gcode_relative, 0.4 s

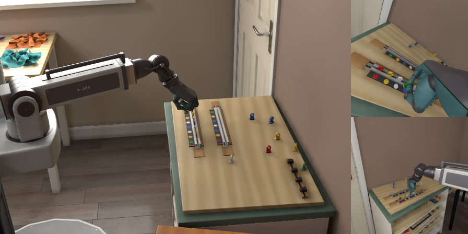R 637 27 861, -6 4 -100, 91 -40 -7, 0, tips 17 41 104, 20 54 103, 7 32 70, -8 29 65, -17 31 57. Base. Camera 150 -1560 1793, 23 84 -50, 96 -29 -3

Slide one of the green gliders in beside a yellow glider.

G91 G1 X-8.9 Y-100.8 Z-1.0 A0.1 B0.0 C3.0 S0.0
